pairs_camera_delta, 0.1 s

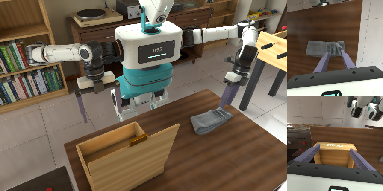R -162 75 820, 6 87 48, 91 -24 32, 128. L 395 40 1000, -18 85 50, 79 -18 59, 50. Base. Camera 718, 0 -79 -62

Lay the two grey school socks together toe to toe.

R: position x=+0 y=+0 z=+0 | L: position x=+22 y=-6 z=+12 rotation rx=+3.5 ry=+2.8 rz=-3.5 grip=-7 | base forward=+0 left=+0 turn_left=+0.0
